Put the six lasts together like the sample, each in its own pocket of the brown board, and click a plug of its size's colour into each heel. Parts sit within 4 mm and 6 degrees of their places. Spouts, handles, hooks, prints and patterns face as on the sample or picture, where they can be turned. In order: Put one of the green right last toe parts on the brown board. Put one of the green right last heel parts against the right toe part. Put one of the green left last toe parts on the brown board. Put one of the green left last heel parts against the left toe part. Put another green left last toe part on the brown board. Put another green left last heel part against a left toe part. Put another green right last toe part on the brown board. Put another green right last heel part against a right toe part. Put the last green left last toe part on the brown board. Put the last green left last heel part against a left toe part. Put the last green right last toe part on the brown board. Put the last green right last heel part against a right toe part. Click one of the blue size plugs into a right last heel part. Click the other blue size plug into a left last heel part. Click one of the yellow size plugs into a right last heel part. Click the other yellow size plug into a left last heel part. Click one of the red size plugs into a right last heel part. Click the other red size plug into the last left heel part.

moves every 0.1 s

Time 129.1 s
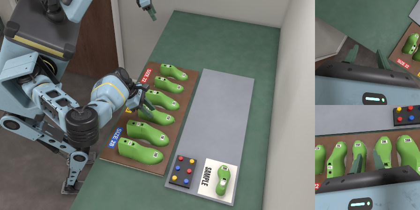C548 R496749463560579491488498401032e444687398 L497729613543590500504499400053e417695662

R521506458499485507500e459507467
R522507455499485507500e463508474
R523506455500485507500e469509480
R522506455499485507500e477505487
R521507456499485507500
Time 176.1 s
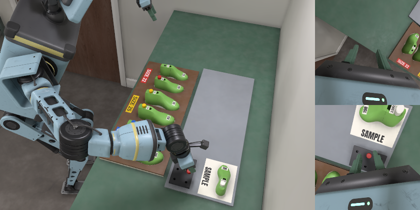C548 R532760408534594508522500402033e438695392 L497729613543590501504499400053e418696662

hold
R500501500
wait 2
R499507501
R499515501
R499517500
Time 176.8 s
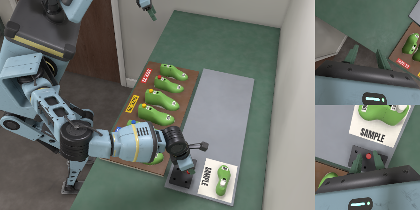C548 R532763408534594508521500402033e438696392 L497729613543590501504499400053e418696662

R500514500
R500508500
hold
hold
R500500500500500500467
hold
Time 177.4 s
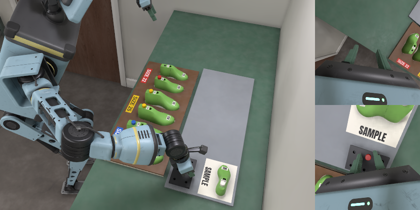C548 R532767408534594508521500402032e438698392 L497729613543590501504499400053e418696662

hold
hold
hold
hold
R500491500
R500483502
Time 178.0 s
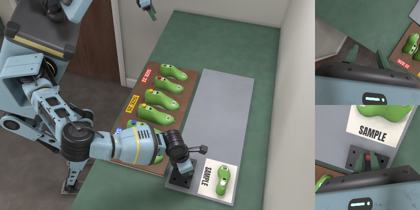C548 R532766408534594508521500402017e438698392 L497729613543590501504499400053e418696662

R498479511
R496482522
R495487536
R494493548e508491506
R493496553e509491509
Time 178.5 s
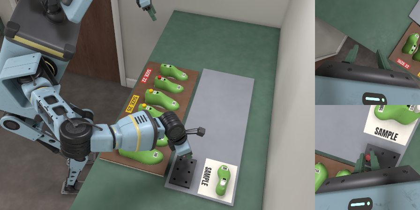C548 R530758423535593507521500402017e439693393 L497729613543590501504499400053e418696662

R492497553e512492511
R491497552e514492513
R492496553e516491516
R492496554
R492496554500500501500
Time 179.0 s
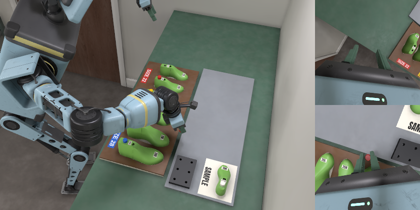C548 R526756449535593507521500402017e447689401 L497729613543590501504499400053e418696662

R492495554
R492496552
R492496553e520492529
R492496553e520489533
R492496553
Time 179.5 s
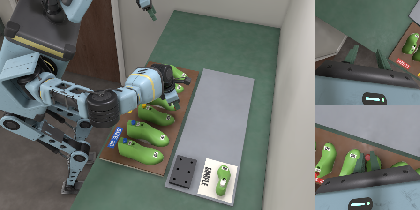C548 R521753481534594507521500402017e458685416 L497729613543590501504499400053e418696662

R493496553
R493496553
R492495553
R492496552e513496543
R492496553500500499500e511496546
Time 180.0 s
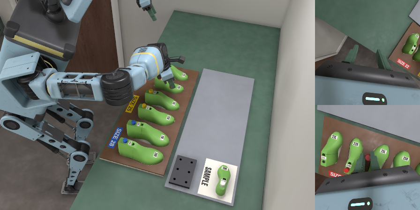C548 R517751510534594507521500402017e467683438 L497729613543590501504499400053e418696662

R492495553e508496546
R492495553
R493496553500500500500
R493497551
R493497544
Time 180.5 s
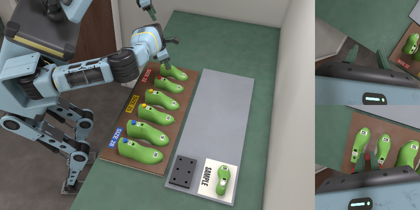C548 R513749540534594507521499402017e470683464 L497729613543590501504499400053e418696662

R494500534
R497505520
R499509508
R500508503
R500505501
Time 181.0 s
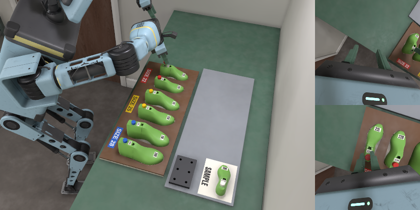C548 R511751550534594507521500402017e470685473 L497729613543590501504499400053e418696662

R500503500
hold
hold
hold
R500504500
R499507500
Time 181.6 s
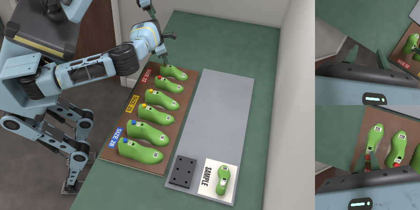C548 R511753550534594507521500402017e470686474 L497729613543590501504499400053e418696662

R499509500
R500508500
R500506500
hold
hold
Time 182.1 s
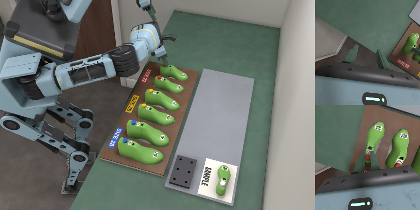C548 R511755550535593507521500402017e470687474 L497729613543590501504499400053e418696662

R500508499
R500513499
R500516499
R500519499
R500517499
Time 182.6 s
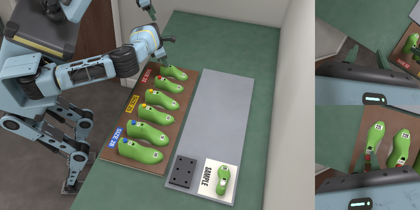C548 R511757550536593508521500402017e470688474 L497729613543590501504499400053e418696662

R500515499499500502500
hold
hold
R500508499
R500503499499500501513
R500502499
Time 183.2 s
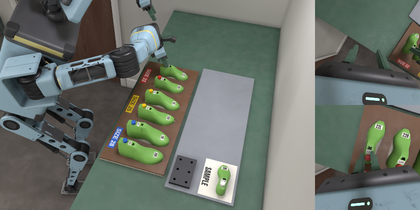C548 R511757550535593507521500402025e470689474 L497729613543590501504499400053e418696662

hold
hold
R500500501
R500495501
R500486501e499490500
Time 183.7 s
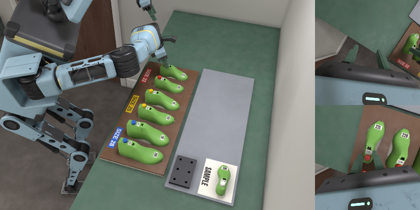C548 R511756550534594507521499402030e470688474 L497729613543590501504499400053e418696662

R500472500e497482500
R500461498500500500540
R498458490500500501540
R497458481500500501540
R495469469500500500540
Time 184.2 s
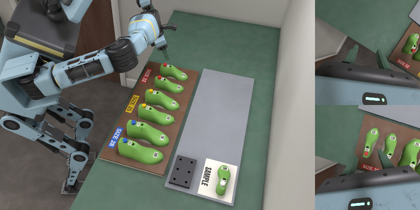C548 R510737546534594507521500402067e468677468 L497729613543590500504499400053e418696662

R495479461500500500540
R495486457500500501529
R494490459
R495494469
R497496481
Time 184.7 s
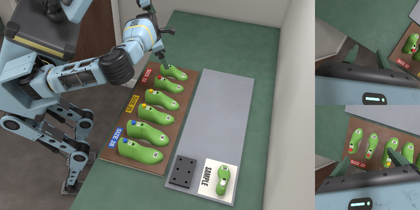C548 R507729525534594507521500402110e466672447 L497729612543590501504499400053e418696662

R499498492
R500500498
hold
hold
hold
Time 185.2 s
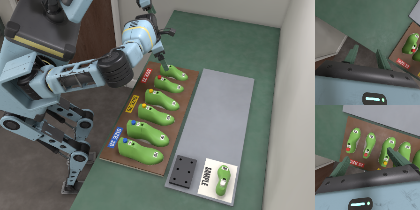C548 R507728523534594507521500402110e466672445 L497729613543590501504499400053e418696662

hold
R500500500
hold
hold
hold
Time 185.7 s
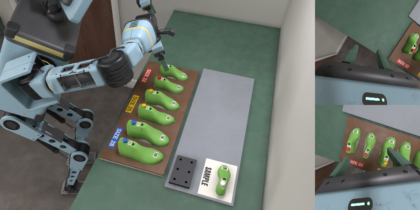C548 R507728523534594507521500402110e466672445 L497729613543590501504499400053e418696662

done
